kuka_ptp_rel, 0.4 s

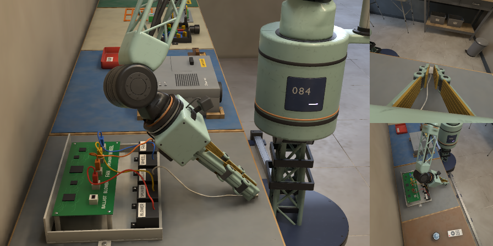R joints 31 60 83 34 73 29, 766 -232 30, -11 70 -71, 99 15 0, 15. Torso joints 158. Base. Camera 1744 -326 648, -90 -4 -43, -4 100 1

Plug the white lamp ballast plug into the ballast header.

PTP_REL {A1 -0.21, A2 -1.77, A3 0.72, A4 -1.19, A5 -0.89, A6 1.17}
GRIP(0.0)
